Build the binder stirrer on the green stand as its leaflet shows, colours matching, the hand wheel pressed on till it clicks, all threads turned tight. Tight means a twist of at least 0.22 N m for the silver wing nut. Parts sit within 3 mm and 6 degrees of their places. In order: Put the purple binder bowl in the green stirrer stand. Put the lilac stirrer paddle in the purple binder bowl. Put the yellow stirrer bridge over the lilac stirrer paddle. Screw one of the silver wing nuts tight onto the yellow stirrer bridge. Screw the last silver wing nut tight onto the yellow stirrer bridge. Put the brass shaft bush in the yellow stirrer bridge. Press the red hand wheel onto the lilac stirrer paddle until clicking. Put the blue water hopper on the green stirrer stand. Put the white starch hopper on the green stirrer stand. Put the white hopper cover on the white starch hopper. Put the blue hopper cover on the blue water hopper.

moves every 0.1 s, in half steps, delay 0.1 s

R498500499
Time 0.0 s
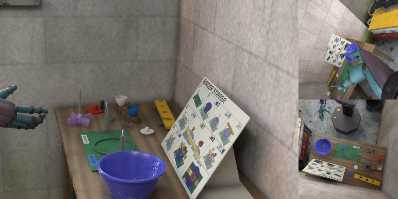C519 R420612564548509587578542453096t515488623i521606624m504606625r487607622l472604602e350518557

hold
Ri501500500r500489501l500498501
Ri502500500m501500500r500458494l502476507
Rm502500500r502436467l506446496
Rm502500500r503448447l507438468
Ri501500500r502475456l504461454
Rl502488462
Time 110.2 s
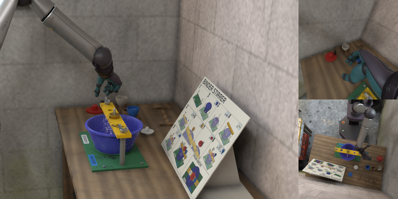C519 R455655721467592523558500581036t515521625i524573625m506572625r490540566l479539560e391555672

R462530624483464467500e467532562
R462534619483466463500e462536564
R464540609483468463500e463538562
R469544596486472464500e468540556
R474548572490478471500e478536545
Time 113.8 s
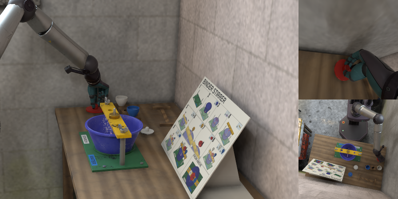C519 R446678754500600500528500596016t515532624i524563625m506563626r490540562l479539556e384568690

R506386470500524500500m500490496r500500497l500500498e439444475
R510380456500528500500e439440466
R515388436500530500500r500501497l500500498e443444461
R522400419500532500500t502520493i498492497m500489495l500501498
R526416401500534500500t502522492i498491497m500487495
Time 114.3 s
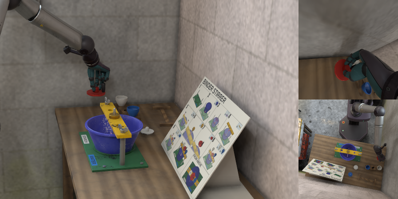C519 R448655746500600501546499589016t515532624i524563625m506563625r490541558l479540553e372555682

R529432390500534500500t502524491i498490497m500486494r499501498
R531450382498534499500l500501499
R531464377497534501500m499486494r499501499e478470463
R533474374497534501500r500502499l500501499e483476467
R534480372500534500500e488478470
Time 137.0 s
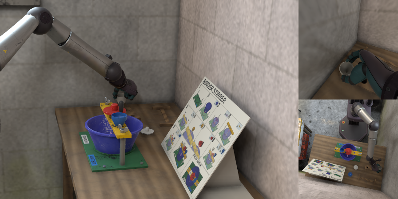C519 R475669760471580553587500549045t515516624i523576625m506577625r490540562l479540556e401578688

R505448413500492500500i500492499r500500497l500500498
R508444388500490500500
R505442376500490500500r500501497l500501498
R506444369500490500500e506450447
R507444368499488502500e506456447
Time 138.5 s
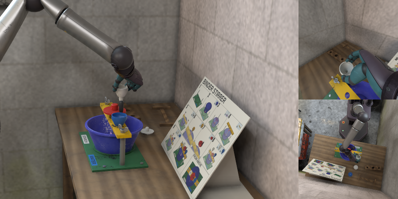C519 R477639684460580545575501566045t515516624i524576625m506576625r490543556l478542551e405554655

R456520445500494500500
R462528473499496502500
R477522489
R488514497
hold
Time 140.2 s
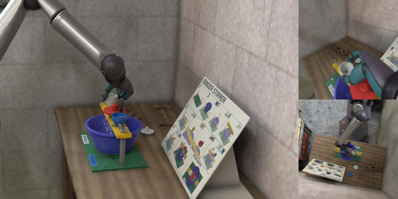C519 R469643674458580543572501569045t515516624i524576625m506576625r490543556l478542551e404553653

R496506500
R496510498
R498512499
R499512497
R499512497
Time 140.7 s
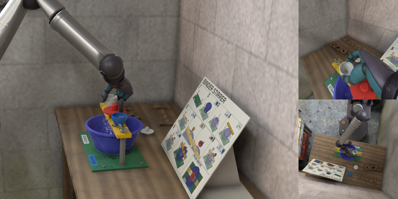C519 R469645674459581541572501569045t515516624i524576625m506576625r490543556l478542551e405553654

R499512497
R498512499
R498512499
R498512499
R499510497
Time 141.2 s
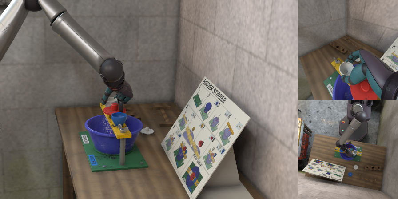C519 R469648674459581541572501569045t515516624i524576625m506576625r490543556l478542551e406554654

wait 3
Rt500512498i499494499m500495499
R498500499t500504500i500498500m500498500
R498498499t500499500i500501500m500501500
Rt500497500i500503500m500503500
Rt500495500i500505500m500505500
Rt499488500i500513500m500513500r500498503l501498503
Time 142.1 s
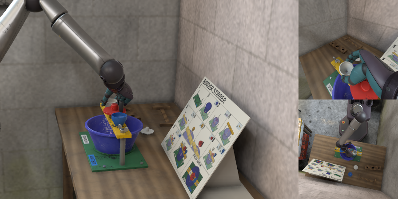C519 R469649674459581541572501569050t516514624i524578625m506578625r490543556l478542551e406554654

Rt499490500i500511500m500510500r500497504l501497504
Rt499494500i499507500r500499504l500499504
Rr500499506l500499502
Rl500500502
R500486496t500511500i500487500m500488500r500499505l501499505e496500507
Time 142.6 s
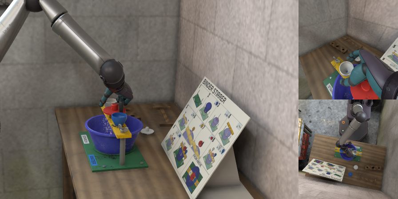C519 R469649674459581541572501569071t515504625i524589625m506589625r490541562l478540555e406554654

R504468493i500488500
R514450498496508498500t500511500i500488500m500488500
R528440511495518496500t500510500i500488500m500488500
R548446530490532493500t500509500i500493500m500495500
R573462551488542492500t500510500i500495500m500495500
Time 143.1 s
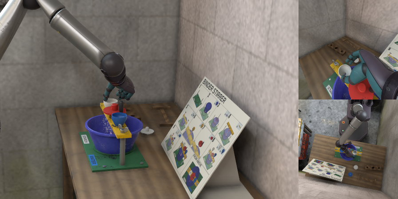C519 R472641675463583542576501564039t515518625i524572626m506572626r490540566l479539560e401551655

R592484567485552490500t500501499i500498499m500498499
R602508574483556489500t501505499i500495500m500494499r500500499l500500498e485524566
R596534572480560490500t500502500i500499500m500499500r500501500l500500499e489538582
R585564564478562491500t501508499i500498500m500498500r500500499l500500499e496554591
R566592552477562493500t500501500i500501500m500501500r500500501l500500501e497568597
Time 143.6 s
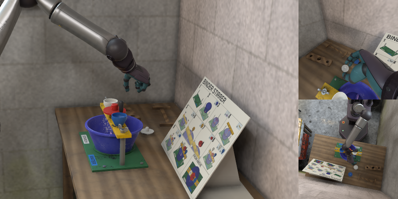C519 R493641689484590542595502531027t515525624i524567625m506568625r490540565l479539559e398556668

R550612540477562493500e496582605
R532622527478558496500e494596608
R519622516481554497500e490608607
R509610509485544499500e488608592
R505592504487532498500e489596573
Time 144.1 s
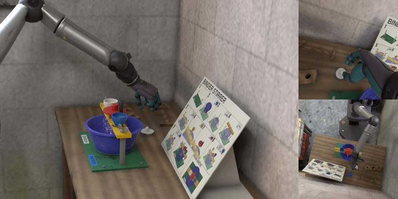C519 R502665696502595530599502488027t515526624i524568625m506568625r490540566l479539560e396575689

R500564500492520498500e492570547
R499534497e497540525
Re499518511
hold
hold
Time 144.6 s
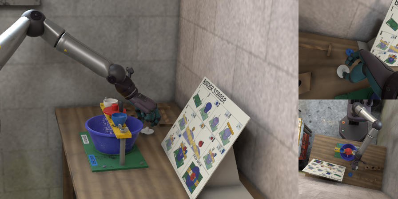C519 R503676697506597525597500477027t515526624i524568625m506568625r490540566l479539560e395584695

hold
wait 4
R499510497500502500500
R498522499
R498528499
R498524499500502500500
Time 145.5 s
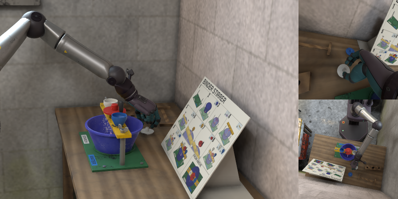C519 R503679697506597525597500476027t515526624i524568625m506568625r490540566l479539560e396586696

R498514499
hold
hold
hold
R501500498t500504500i500495500m500496500
R500502500
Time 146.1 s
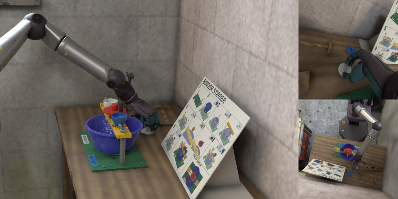C519 R503681697506597524597500475026t515527624i524567625m506568625r490540566l479539560e396587696

Ri500495500m500496500
R500502500t500503500i500495500m500496500
Rt499503500i500495500m500496500
Ri500495500m500496500
Rt500503500i500495500m500496500
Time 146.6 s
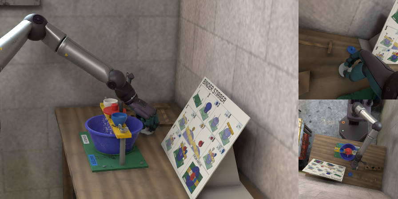C519 R503681698506597524597500475013t515532624i524559625m506561625r490540566l479539560e396587696

Rt500503500i500495500m500496500
Rt500503500i500495500m500496500
Rt500499500i500499499m500496500
Rt500501500i499498499m500499500
Rt501506498i499497499m500499499r500500499l500500499
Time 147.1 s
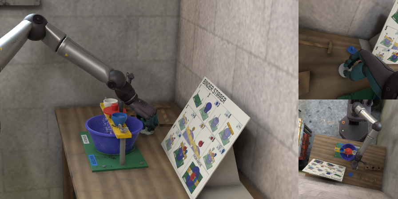C519 R503681698506597524597500475008t515532624i524555625m506557625r490540566l479539560e396587696

R499484497t501511497i499496499m500498498r500500497l501500497
R497460496t501508498m500498499
R495428496r500500497
R492400494500502500500m499497499r500500497l500500498
R486382489r500500497l500500498e456456499
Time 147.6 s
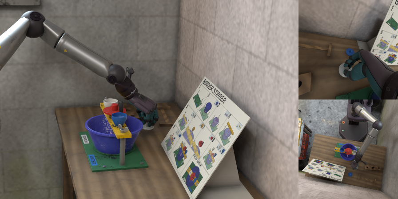C519 R503672697506597525597500475006t515535624i524555625m506557625r490540562l479539556e393583696

R477372482t501507498r500500497l500500498e449450495
R463374475500502500500t501508498i499495498m500496498r500500497l501501498
R450380465l501501498
R433394454499502502500t501509497r500501498l500501498
R419412443499502502500r500501498l500501498e422430473
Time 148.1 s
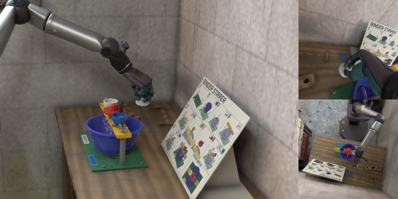C519 R494646692507597524596500473006t515535624i524554625m506557625r490540559l479540553e380569693

R406432436e416432468
R397450432500502500500m500496498r499501498l500501499e412434461
R400470431e416440457
R408490437501502503500
R429510450r500502499
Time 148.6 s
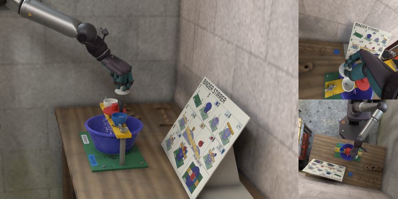C519 R474635678507597525596500472005t515535624i524554625m506557625r490541556l478541551e362555684

R454528466499502502500
R476530481
hold
R497508496
hold
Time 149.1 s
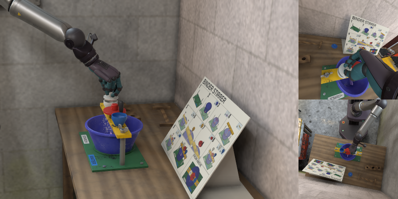C519 R468640674507597524596501471005t515535624i524554625m506557625r490543556l478542551e359552681

hold
hold
hold
R496498498497500496500
R495500502496500494500
R495504502496500494500
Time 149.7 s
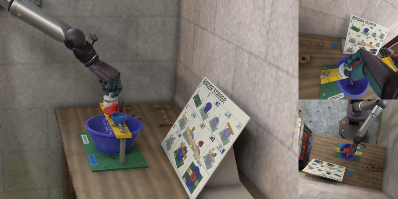C519 R468640674508597523596499471005t515535624i524554625m506557625r490543556l478542551e358553682

R497508501497500496500
R499510497
R499512497
R500512496
R499510497
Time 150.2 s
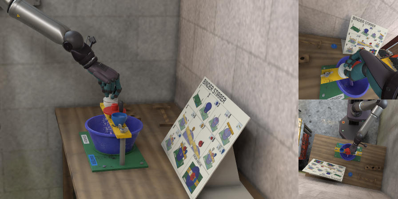C519 R468642675509597522596497471005t515535624i524554625m506557625r490543556l478542551e359553682

R499506497
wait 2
R499498497t501507498i499497499
R499496497t500502500i500499500m500499500
Rt500499500i500501500m500501500
Rt500497500i500503500m500503500
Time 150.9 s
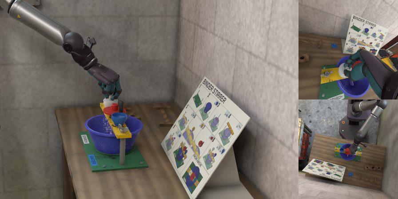C519 R468643675509597522596497471007t514534624i524555626m506558625r490543556l478542551e359553682

Rt500495500i500505500m500505500
Rt500491500i501513500m500510500r500498504l500499502
Rt500494500i500511500m500508500r500499504l501498506
Ri500507500m500505500r500498507
R499496497i499502500l500499502
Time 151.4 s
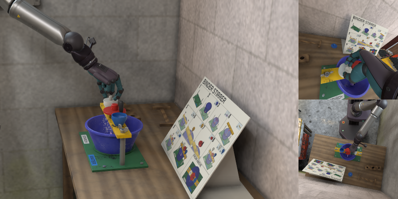C519 R468643675509597522596497471026t514526624i524567625m506567625r490541560l479540556e359553682

R498480495r500500503l500500502
R500464496503502499500r500500502l500500502
R514460503508504497500r500500502l501499502
R534470512512508497500l500500502
R562492524519514494500r500500502e546520520
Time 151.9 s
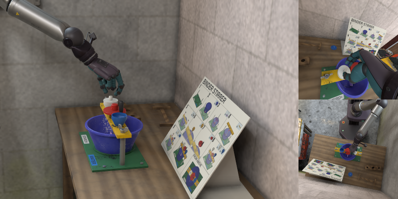C519 R470637676511596525595497469027t514526624i524568625m506568625r490541565l479539559e358553682

R584516532524518492500l500500501e566532528
R596536540527524491500e582544533
R602548541525526490500e586558538
R603556544522528491500e580578550
R603560544517528493500e574602563
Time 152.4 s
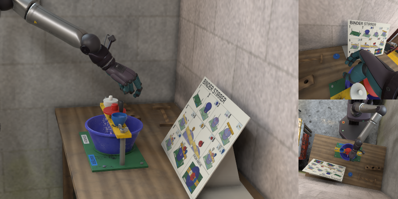C519 R491644685522590538588498453027t514526624i524568625m506568625r490541566l479539560e374563690

R603562544509528495500e568632571
R603564544503528499500e567654568
R604568537496528505500e571670555
R602572532488528510500
R598576519484526514500
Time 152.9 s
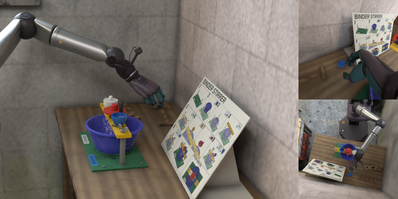C519 R514658694528590534577500436027t514526624i524568625m506568625r490541566l479539560e390595702

R589578505483526516500
R571572488486522515500
R552562476489518514500
R530548475493510510500
R517534479495506506500
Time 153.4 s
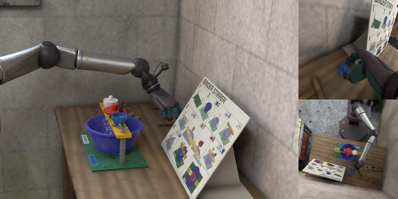C519 R528673692521596520566501425027t514526624i524568625m506568625r490541566l479539560e408615696

R506520487
hold
hold
hold
R500508500
R502518501500502500500
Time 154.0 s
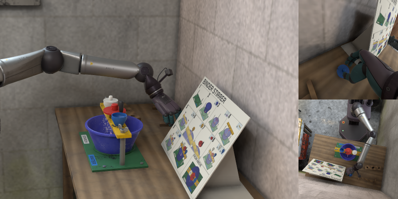C519 R529676691520596518566500425027t514526624i524568625m506568625r490541566l479539560e410617695

R502526501
R502522501
R501514498
hold
R499500497
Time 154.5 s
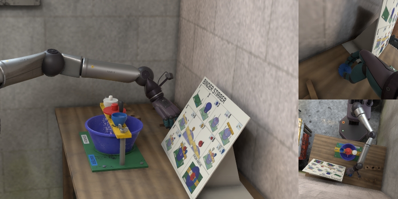C519 R530680691521596518565500424027t514526624i524568625m506568625r490541566l479539560e411620694

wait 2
R498500499t501504500i500495500m500496500
hold
R498502499i500495500m500496500
R501502498t500503500i500495500m500496500
Rt500503500i500495500m500496500
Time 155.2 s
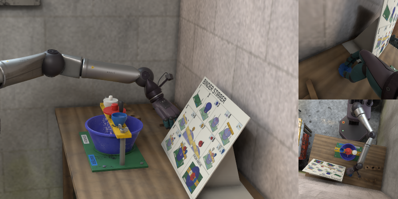C519 R530681692521596518565500424018t515530624i524562625m506563625r490541566l479539560e411620694

R499500497i500495500m500496500
Rt500503501i500494500m500496501
Rt500503501i500495500m500496501
Rt500504500i500494500m500495500
Rt500500499i500499499m500494499
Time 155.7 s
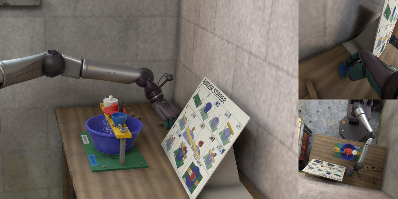C519 R530681692521596518565500424009t515533625i524556626m506558626r490541566l479539560e411620694

Rt500504499i499497499m500498499
Rt500509497i499496498m500497498r500500499l500500499
R496488500t501513497i499495499r500500497l501500497
R488472505t501510497
R474446507501498498500t501509498m500496498r500500497e472472522
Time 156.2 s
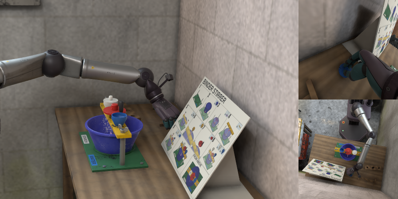C519 R529681692521596518565500424006t515534624i524555626m507556626r490541564l479539558e410619694

R458424504r500500497l501500497e456456532
R442408492500498500500e440442537
R431400473500498500500i499495498r500500497e436430535
R427402453499496502500t501509498m499495498r500500497l500501498
R426406437t501510497i498494498
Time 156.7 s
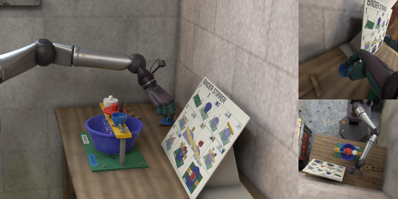C519 R519664691521596518566500425006t515534625i524554626m507556626r490540560l479539555e398606701

R427410426499496502500t501512497i498494498m499494498r500501497l500501498
R429416418l500501498
R429420412500496500500e447418494
R431424409r499501499
R432426407500496500500
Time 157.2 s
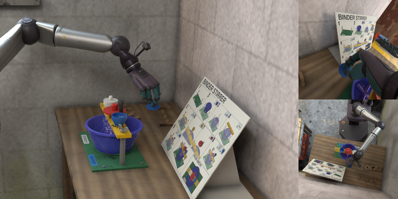C519 R504645674520596519568500427005t515535625i524554626m506556626r491541557l479541552e385587701

R432428407r499501499l500501499
R431432404499496502500e459420469
R428438401e459424465
R427452398499496502500e462428464
R429472399e467434459
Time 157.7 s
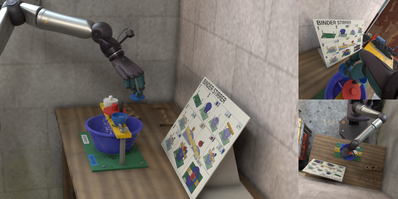C519 R489630654519596519570500429005t515535625i524554626m506556626r490542556l478542551e376570694

R437504411e476446462
R451538432500498500500e491462469
R466558455e504476478
R483564476500498500500e513488486
R491550487
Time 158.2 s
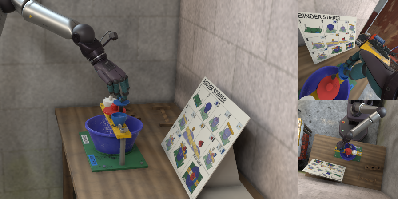C519 R479635639519596520571500430005t515535625i524554626m506556626r490542556l478542551e374561688

R496528494
R497510496
hold
hold
Rt500510496r500501500
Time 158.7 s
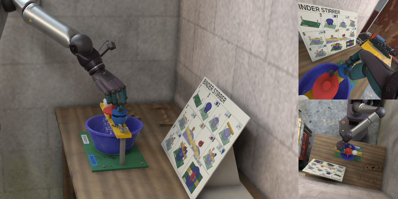C519 R478640638519596520572500430005t515535625i524554626m506556626r490542556l478542551e375561687

R499498497499500502500
R500498500494500504500
R499498502489500504500
R499500502
R500502500495500502500
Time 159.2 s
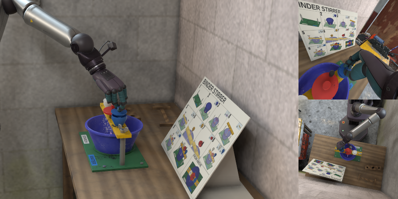C519 R478640639517597515572499430005t515535624i524554626m506556626r490543556l478542551e375564690

R499504497
R499508497
R499508497
R499510497
R499510497
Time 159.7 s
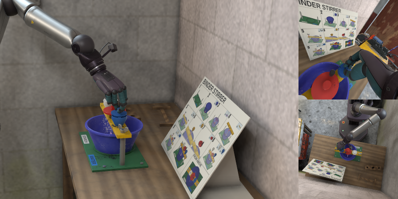C519 R478642638517598515572498430005t515535624i524554626m506556626r490543556l478542551e375565691

R499510497
R499506497
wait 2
R499498497t500505499i499497499m500497499
R499496497t500501500i500501500m500500501
Rt500498500i500502500m500502500
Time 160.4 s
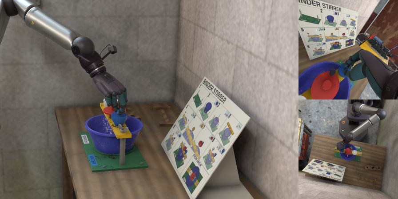C519 R478643638517598515572498430006t515534624i524554626m506556626r490543556l478542551e376565691

Rt500496500i500504500m500504500
Rt500490500i501514500m500512499r500499502l500499501
Rt500490500i500514499m500512499r500500504l500498505
Rt500496499i500509499m500507499r500499504l500499504
Rt500501500r500497504l501498504
